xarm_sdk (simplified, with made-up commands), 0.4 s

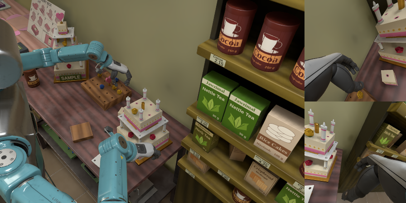R 490 -211 193, 4 27 -96, 99 -17 -1, 78, tips 15 0 124, 21 93 125, 4 93 125. L 594 240 178, 0 -1 -100, -99 17 0, 33, tips 15 -23 124, 24 -72 125, 6 -71 125. Base. Camera 247 -720 1007, 35 64 -68, 89 -46 3
right.set_servo_cartesian([490.4, -211.1, 192.6, -179.3, -15.5, 79.9])
right.set_gripper_position(688)
right.move_thumb(15.1, 0.3, 124.5)
right.move_index(21.1, 92.9, 125.1)
right.move_middle(4.1, 93.1, 125.4)
left.set_servo_cartesian([593.8, 239.9, 177.6, 179.8, -0.4, -99.9])
left.set_gripper_position(294)
left.move_thumb(14.7, -23.0, 124.1)
left.move_index(23.9, -71.5, 125.2)
left.move_middle(6.4, -70.8, 124.9)
base.move(0.0, 0.0, 0.0)

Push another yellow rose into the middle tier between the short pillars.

right.set_servo_cartesian([490.4, -211.1, 192.5, -179.3, -15.5, 79.9])
right.set_gripper_position(689)
right.move_thumb(15.4, 0.3, 124.4)
right.move_index(21.3, 93.0, 125.1)
right.move_middle(4.2, 92.5, 125.3)
left.set_servo_cartesian([605.3, 307.0, 115.4, 179.7, 0.0, -94.0])
left.set_gripper_position(298)
left.move_thumb(14.8, -23.2, 124.1)
left.move_index(23.9, -72.2, 125.2)
left.move_middle(6.4, -70.9, 124.8)
base.move(0.0, -0.1, 0.0)
